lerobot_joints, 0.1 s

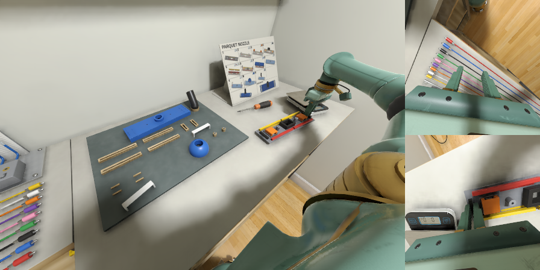R joints 102 95 -86 57 125 -107 5, 338 -756 32, 0 -1 -100, 15 99 -1, 7. L joints 148 71 -114 115 149 -121 107, 459 354 159, 0 0 -100, -39 92 0, 43. Torso joints 169. Base. Head -37 44. Camera 213 -49 403, 57 -43 -70, -60 -80 0
{"right_j1.pos": 101.6, "right_j2.pos": 95.0, "right_j3.pos": -86.3, "right_j4.pos": 57.4, "right_j5.pos": 125.3, "right_j6.pos": -107.3, "right_j7.pos": 5.0, "right_grip.pos": 6, "left_j1.pos": 147.7, "left_j2.pos": 70.8, "left_j3.pos": -114.0, "left_j4.pos": 115.2, "left_j5.pos": 148.8, "left_j6.pos": -120.6, "left_j7.pos": 106.8, "left_grip.pos": 39, "t1.pos": 169.1, "forward.pos": 0.0, "left.pos": 0.0, "turn_left.pos": 0.0, "pan.pos": -36.8, "tilt.pos": 44.2}

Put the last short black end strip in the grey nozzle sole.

{"right_j1.pos": 101.3, "right_j2.pos": 94.7, "right_j3.pos": -86.7, "right_j4.pos": 56.8, "right_j5.pos": 125.6, "right_j6.pos": -106.8, "right_j7.pos": 4.5, "right_grip.pos": 0, "left_j1.pos": 147.6, "left_j2.pos": 70.8, "left_j3.pos": -113.9, "left_j4.pos": 115.2, "left_j5.pos": 148.8, "left_j6.pos": -120.5, "left_j7.pos": 106.7, "left_grip.pos": 39, "t1.pos": 169.1, "forward.pos": 0.0, "left.pos": -0.1, "turn_left.pos": 0.0, "pan.pos": -36.8, "tilt.pos": 44.2}
